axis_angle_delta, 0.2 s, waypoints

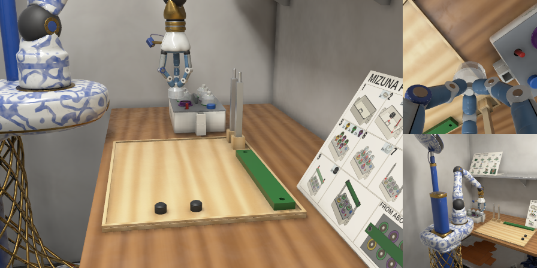R 432 5 180, 0 -1 -100, 93 38 -1, 9, tips 0 -13 146, 11 6 145, -11 6 146. Base. Camera 315 -1283 394, 14 95 -28, 99 -15 0

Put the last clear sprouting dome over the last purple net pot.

position: 1.6 5.2 0.4; rotation: 0.97 -0.21 0.08 0.4; gripper: 0.0; thumb: 0.0 0.7 -0.4; index: -0.6 -0.4 -0.3; middle: 0.8 -0.7 -0.5
base: 0.0 0.0 0.0
